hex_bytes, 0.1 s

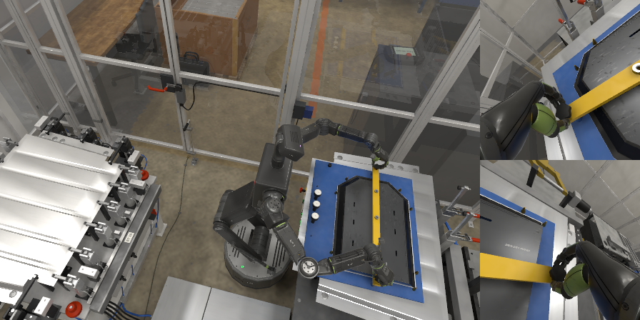R 722 1591 550, -2 100 0, 82 1 -57, 29, tips 14 22 124, 24 64 125, 6 67 125, -10 40 62, -21 39 56. L 892 1588 1242, 0 100 1, -97 -1 23, 28, tips 16 -25 124, 23 -69 125, 6 -68 125, -10 -40 60, -21 -40 54. Base. Camera 1865, 2 78 62, 100 -3 0

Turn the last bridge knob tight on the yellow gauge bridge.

80A7FE7FF7FB7F2A7ADBB8008008008008008008008008008017FF7EE7F67F67F47FC7FF8018057E79AADB78008008008008008008008008008008008008008008008017FE7FD
